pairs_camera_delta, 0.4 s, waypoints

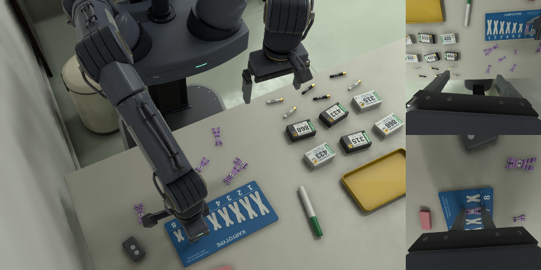R -29 228 1042, 2 53 85, -45 -75 48, 34. L 154 -100 960, 2 53 85, -95 28 -15, 110. Camera 1021, -2 -53 -85

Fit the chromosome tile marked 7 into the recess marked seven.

R: position x=+0 y=+0 z=+1 rotation rx=+0.0 ry=+0.1 rz=-0.1 grip=+15 | L: position x=+0 y=+0 z=+0 rotation rx=-0.1 ry=+0.0 rz=+0.0
